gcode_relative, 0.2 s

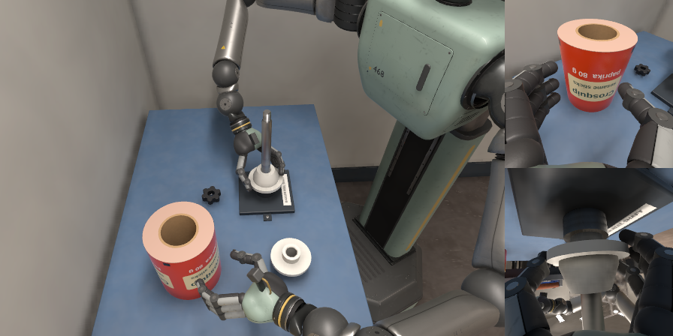R 398 -125 68, -10 71 -70, -99 -11 3, 98, tips 0 -58 145, 23 45 147, 0 58 146, -23 41 147. L 641 134 168, 42 -86 -28, -90 -44 -2, 77, tips 0 48 145, 23 -47 147, 0 -47 147, -23 -46 147. Base. Camera 720 438 818, -30 -60 -74, -89 46 -1

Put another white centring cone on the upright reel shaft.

T1 G91 G1 X0.5 Y-8.7 Z9.9 A0.0 B0.0 C0.0 S111.1
T1 M100 (thumb) 0.0 -7.8 0.2
T1 M100 (index) 0.0 10.0 0.0
T1 M100 (middle) 0.0 5.9 1.0
T1 M100 (ring) 0.0 15.8 -1.0
T2 G91 G1 X0.0 Y0.0 Z0.0 A0.0 B0.0 C0.0 S77.5
